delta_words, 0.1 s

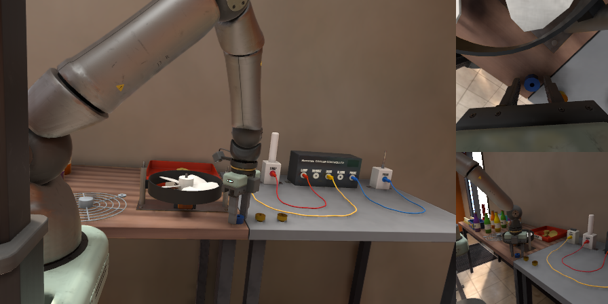R 56 315 782, 0 100 0, 57 0 82, 44. Base. Camera 1130, 2 18 98, 100 -9 0

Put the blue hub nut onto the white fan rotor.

R right 1 near 1 tipaway 0 close 40 B500500500
